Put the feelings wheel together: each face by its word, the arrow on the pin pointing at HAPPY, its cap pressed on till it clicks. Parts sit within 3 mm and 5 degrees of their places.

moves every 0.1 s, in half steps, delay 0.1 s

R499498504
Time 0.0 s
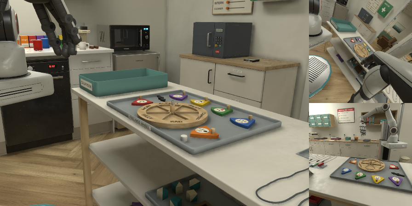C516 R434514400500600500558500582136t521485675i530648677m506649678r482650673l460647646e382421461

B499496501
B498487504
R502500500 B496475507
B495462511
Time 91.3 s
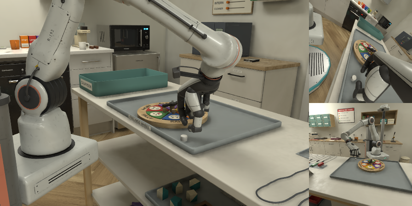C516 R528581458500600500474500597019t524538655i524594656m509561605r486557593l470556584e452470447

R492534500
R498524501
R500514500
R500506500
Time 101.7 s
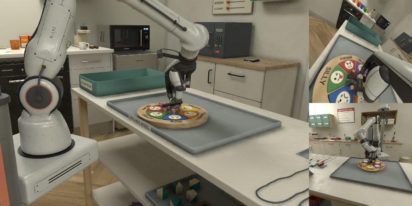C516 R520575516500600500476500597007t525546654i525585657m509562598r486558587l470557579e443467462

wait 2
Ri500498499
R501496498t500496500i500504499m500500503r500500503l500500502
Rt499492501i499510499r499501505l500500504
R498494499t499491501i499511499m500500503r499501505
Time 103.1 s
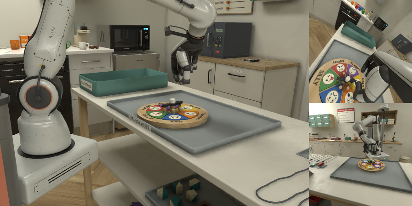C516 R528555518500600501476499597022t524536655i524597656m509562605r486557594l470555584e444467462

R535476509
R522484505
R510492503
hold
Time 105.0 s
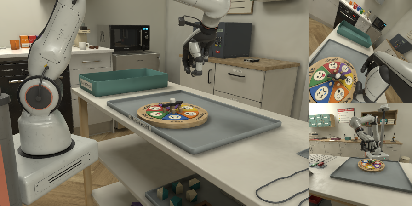C516 R537549520500600500476500597022t524536655i524597656m509562605r486557594l470556585e451470464

done
